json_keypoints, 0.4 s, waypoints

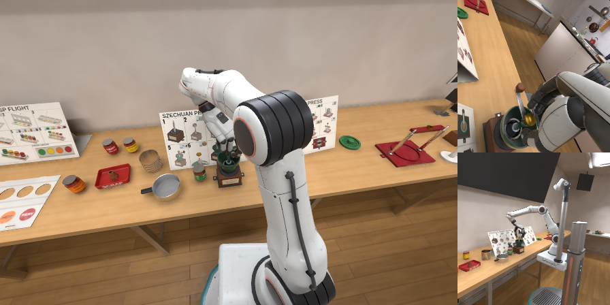R 522 147 1016, 0 0 -100, -61 -79 0, 45, tips 21 34 176, 34 100 178, 9 99 178, -14 57 92, -31 57 81. Base. Head -1 48. Camera 21 156 1550, 67 -1 -74, -2 -100 0
{"arm": {"points": [522.7, 147.1, 1135.8, 542.0, 172.5, 1015.7, 502.5, 121.4, 1015.9], "thumb": [21.0, 33.6, 176.2], "index": [33.5, 99.7, 177.7], "middle": [8.8, 99.2, 178.1], "ring": [-13.9, 57.4, 92.5], "little": [-31.0, 56.6, 81.3]}, "base": [0.0, 0.0, 0.000], "head": [-0.017, 0.839]}

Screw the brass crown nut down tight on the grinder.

{"arm": {"points": [515.6, 137.8, 1182.2, 540.8, 160.7, 1062.7, 503.2, 108.3, 1062.2], "thumb": [20.6, 32.9, 176.9], "index": [33.9, 99.9, 177.8], "middle": [8.8, 99.3, 178.1], "ring": [-13.9, 57.0, 93.5], "little": [-30.4, 55.5, 84.6]}, "base": [0.0, -0.1, 0.000]}
